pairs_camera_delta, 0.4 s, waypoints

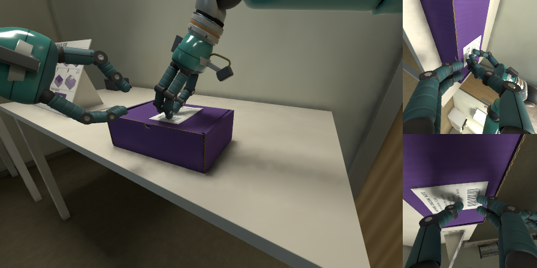R -65 -57 370, -44 78 44, -39 27 -88, 23, tips 0 -21 146, 12 20 147, -12 20 147. L -143 -63 292, 68 19 71, 23 -97 4, 24, tips 0 21 146, 12 -20 147, -12 -20 147. Base. Head 0 24. Camera 201, 0 -91 -41

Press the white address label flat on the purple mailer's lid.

R: position x=+42 y=-39 z=-56 rotation rx=-0.2 ry=+0.0 rz=+0.1 grip=+44 thumb thumb_x=+0 thumb_y=-22 thumb_z=-1 index index_x=+0 index_y=+22 index_z=+0 middle middle_x=+0 middle_y=+21 middle_z=+0 | L: position x=-46 y=-26 z=-29 rotation rx=+0.0 ry=-0.7 rz=-0.2 grip=+42 thumb thumb_x=+0 thumb_y=+21 thumb_z=+0 index index_x=+0 index_y=-21 index_z=+0 middle middle_x=+0 middle_y=-21 middle_z=+0 | base forward=+0 left=+0 turn_left=+0.0
